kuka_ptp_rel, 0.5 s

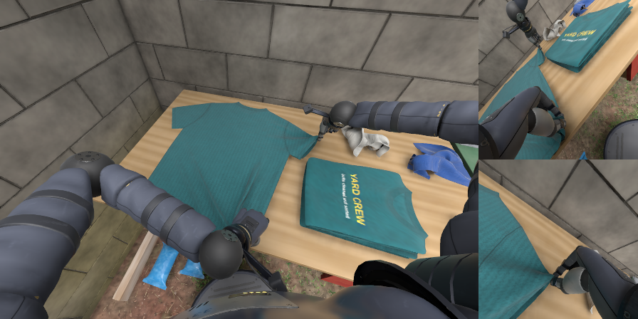R joints 95 59 -123 88 -129 50 -95, 600 -438 849, 0 0 -100, 83 -55 0, 0, tips 15 39 126, 16 54 126, 7 45 63, -10 42 56, -22 42 51. L joints 72 8 -110 135 24 -86 88, 257 -79 857, 0 0 -100, -71 70 0, 0, tips 15 -37 125, 17 -52 126, 6 -45 63, -10 -43 56, -22 -42 50. Torso joints 684. Base. Head -10 52. Camera 124 -13 1388, 61 -11 -79, -17 -99 0

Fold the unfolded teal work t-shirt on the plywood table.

R: PTP_REL {A1 0.25, A2 -0.19, A3 0.18, A4 -0.55, A5 0.74, A6 0.22, A7 -0.50}
R: SET_ring({ring_x 0.0, ring_y 1.5, ring_z -0.5})
L: PTP_REL {A1 1.27, A2 -0.65, A3 0.05, A4 0.02, A5 1.15, A6 0.89, A7 -0.10}
